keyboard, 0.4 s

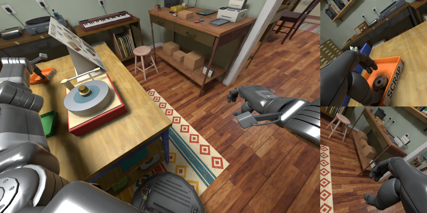R 247 325 237, 4 95 30, 1 -30 95, 36, tips 15 21 124, 24 72 125, 6 73 125, -10 40 66, -21 39 60. L -770 353 564, -29 90 31, 72 42 -56, 49, tips 15 -14 124, 24 -78 126, 5 -78 125, -10 -43 56, -22 -42 51. Base. Camera 386, -6 79 61, 100 7 0

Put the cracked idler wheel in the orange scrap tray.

L> d1 r41 s2 x1 thumb 0 -3 0 index 0 -2 0 middle 1 -1 0 ring 0 1 4 little -1 0 3
